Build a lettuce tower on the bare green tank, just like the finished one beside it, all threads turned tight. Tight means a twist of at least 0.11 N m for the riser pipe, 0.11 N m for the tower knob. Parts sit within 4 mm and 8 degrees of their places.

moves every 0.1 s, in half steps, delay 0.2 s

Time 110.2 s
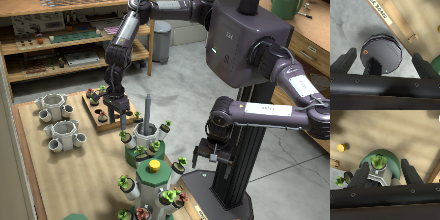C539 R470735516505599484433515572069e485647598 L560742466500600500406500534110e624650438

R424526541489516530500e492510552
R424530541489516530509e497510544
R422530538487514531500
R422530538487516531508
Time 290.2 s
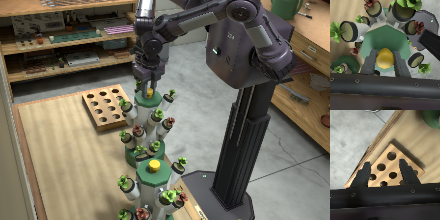C539 R491734583500600500466500406056e496634650 L500701522500600500584500554032e565592494

L503498498500606500500e496504501
L503498498500606500500e497502502
L504498499500606500500e496502505
L504498499500606500500
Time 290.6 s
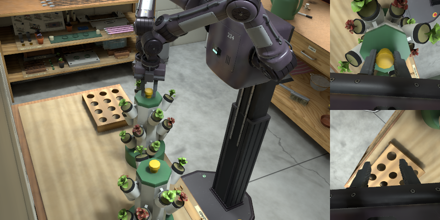C539 R492734583500600500466500406056e496634650 L500701522500600500597500476032e565592494

L503498498500598500500
L503498498500560500500
L504498499500520500500
hold
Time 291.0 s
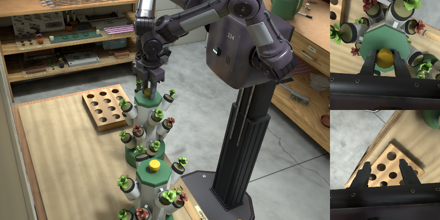C539 R492734583500600499466500406056e496634650 L500701522500600500562500421032e566591498

hold
L503498498500500500500
L503498500500500500511
hold
hold
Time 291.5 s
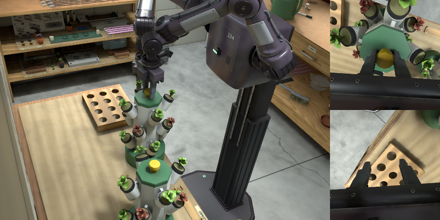C539 R492734583500600500466500406056e496634650 L500701522500600500560500420032e566590498

L503498498
hold
hold
L504498499500492500500
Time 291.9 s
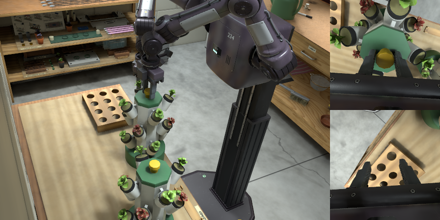C539 R492734583500600500466500406056e496634650 L500701522500600500560500420043e566590498

L504498499500456500500
L503500500500416500500
L502500499500398500500
L503498498500396500500
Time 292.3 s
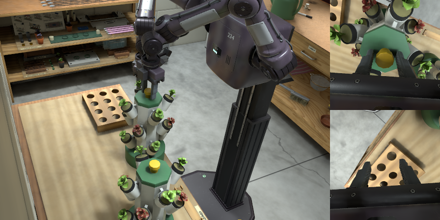C539 R492734583500600499466499406056e496634650 L500700522500600500577500437043e565592495

L504498499500394500500
L504500499500394500500
L504500499500396500500
L503498500500396500500
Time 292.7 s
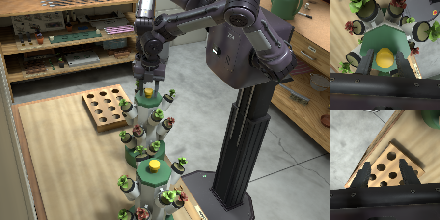C539 R492734583500600500466500406056e496634650 L500701522500600500599500512043e562597487

L503498500500394500500e487522482
L502500499498394501500
L504500499498396501500
L504498499500396500500
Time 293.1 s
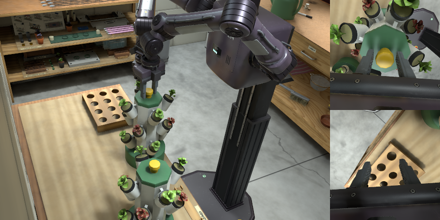C539 R492734583500600500466500406056e496634650 L500701522500600500560500580043e560602482

L503498498500394500500
L503500498500394500500
L504500499500396500500e489522488
L503498500500396500500
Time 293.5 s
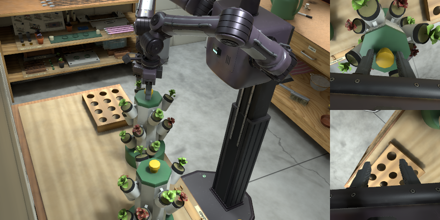C539 R492734583500600499466500406056e496634650 L500701522500600500483500599043e557608477

L503498500500394500500e493512497
L504500499500394500500e496506501
L504498499500396500500e497502502
L504498499500394500500e497502502
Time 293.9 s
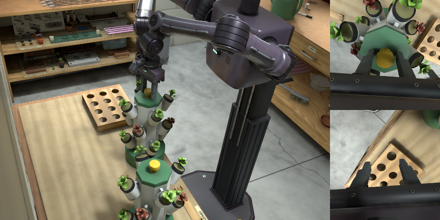C539 R492734583500600500466500406056e496634650 L500701522500600500417500556043e556611476

L503498498500394500500e499496506
L503500500500394500500e497502502
L503500500500394500500e498500504
L504500499500394500500
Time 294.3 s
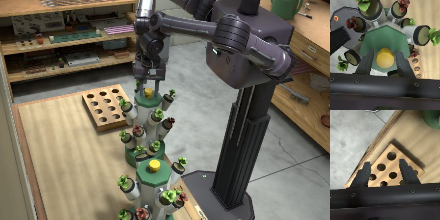C539 R492734583500600500466500406056e496634650 L500700522500600500402500479043e556610476

L504498499500396500500e497502502
L503498498500396500500e498500504
L503498498500394500500e498498504
L503500500500402500500e496504501
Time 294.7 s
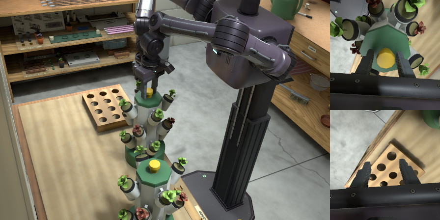C539 R491734583500600500466500406056e496634650 L500701522500600500447500415043e556611476

L503498500500440500500
L504498499500478500500
hold
hold
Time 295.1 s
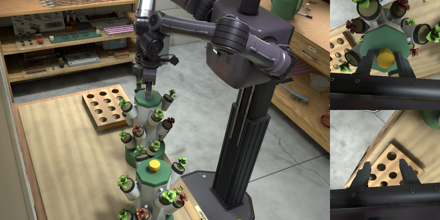C539 R492734583500600500466500406056e496634650 L500701522500600500502500400043e556611476

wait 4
L503498500
hold
hold
hold
L504500499501500502491
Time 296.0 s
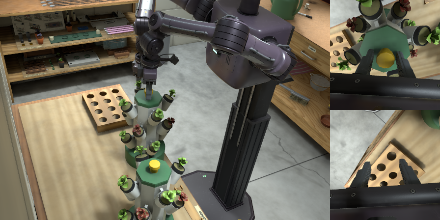C539 R492734583500600500466500406056e496634650 L500700522500600500502500400043e556611476

hold
hold
hold
L503498498500500500491
hold
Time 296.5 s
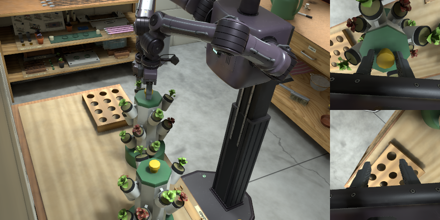C539 R492734583500600500466500406056e496634650 L500701522500600500502500400034e556611475

hold
hold
L503498500500524500491
L503498500500568500500e503484515
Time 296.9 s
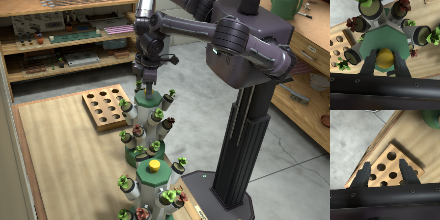C539 R492734583500600500466500406056e496634650 L500701522500600500502500400032e556611475

L504498499500596500500
L504498499500602500500
L503498500500604500500e506474523
L503498500500604500500
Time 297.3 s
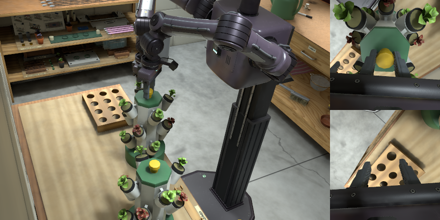C539 R492734583500600500466500406056e496634650 L500701522500600500443500418032e558608478

L504498502500604500500
L504498502501604502500e509476523
L504498502501606502500
L506498501500606500500
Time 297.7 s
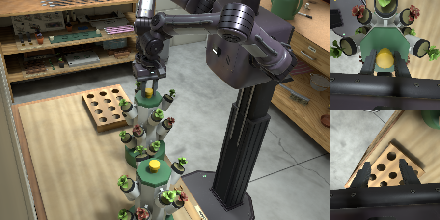C539 R492734583500600500466500406056e496634650 L500701522500600500401500484032e560601483

L504498502500604500500
L506498501501604502500e509478530
L506498501501604502500
L504498502501604502500
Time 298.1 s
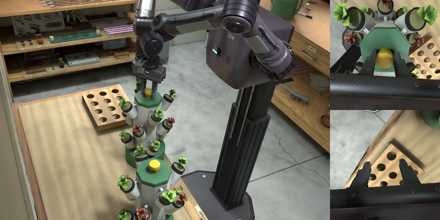C539 R491734583500600500466500406056e496634650 L500701522501600500420500560032e562596488

L506498501501606502500
L506498501501606502500
L506498501501604502500e500498510
L506498501501604502500e497504500
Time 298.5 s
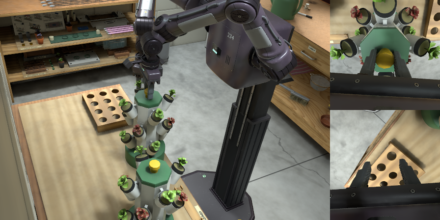C539 R491734583500600500466500406056e496634650 L500701522500600500487500599032e565592494

L506498501502604499500e495506496
L506498501502604499500e493506497
L506498501500604500500e493504497
L504498499500604500500e494504499
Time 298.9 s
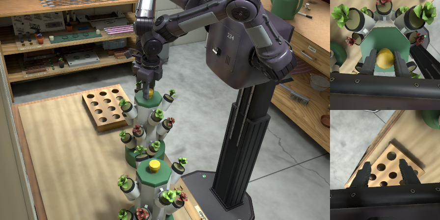C539 R491734583500600500466500406056e496634650 L500701522500600500562500578032e565592494

L504498499502604499500e496504501
L504498499500604500500e494506499
L504498499500582500500
L504498499500540500500
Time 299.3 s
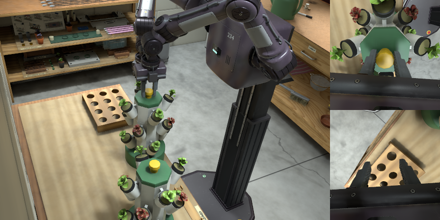C539 R492734583500600500466500406056e496634650 L500701522500600500599500511032e565593494

hold
hold
L504498499500502500523
hold
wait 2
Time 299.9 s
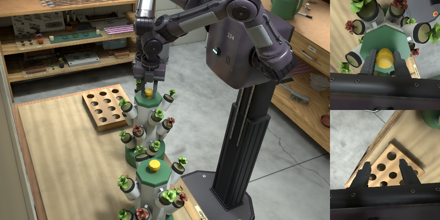C539 R492734583500600500466500406056e496634650 L500701522500600500600500494032e565592494

hold
hold
L503494498500500500507
L503466498
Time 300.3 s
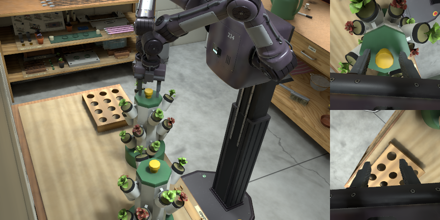C539 R492734583500600500466500406056e496634650 L500701522500600500600500493055e565592494

L505438494500500500509
L516428471e534486471
L528434446e535496441
L535462421e533508425
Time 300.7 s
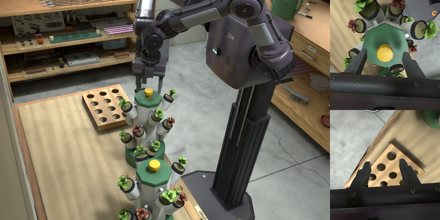C539 R491734583500600499466500406056e496634650 L500692521500600499600500493071e571589492

L542490407500500500505e531520419
L544502403e534526420
L544502403e537526427
L544502406e538530432
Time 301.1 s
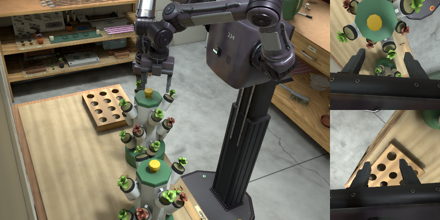C539 R492734583500600500466500406056e496634650 L508685503500600500600501493076e580592474

L545504407499500498504e542526446
L540504418e538520461
L531500437e527522466
L517500466
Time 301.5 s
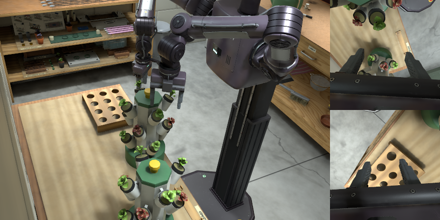C539 R492734583500600500466500406056e497634651 L517686482500600500600500493080e590598461

L505500489
hold
hold
hold
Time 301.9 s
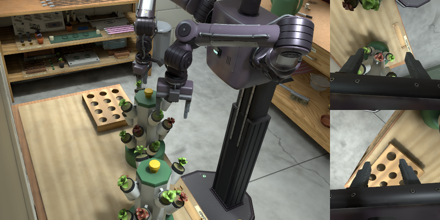C539 R492734583500600500466500406056e497634650 L520686476500600500600500493080e592599458

hold
L504500499
hold
hold
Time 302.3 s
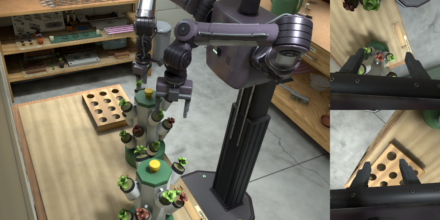C539 R492734583500600500466500406056e497634650 L520686476500600500600500493080e592599458

hold
hold
hold
hold
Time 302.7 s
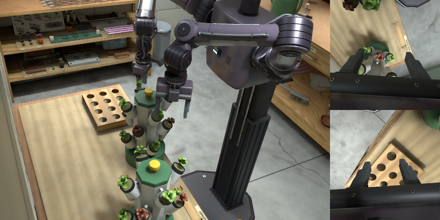C539 R492734583500600500466500406056e497634650 L520686476500600500600500493080e592599458

hold
hold
hold
hold
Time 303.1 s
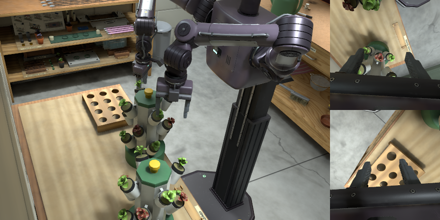C539 R492734583500600500466500406056e497634650 L520686476500600500600500493080e592599458

done
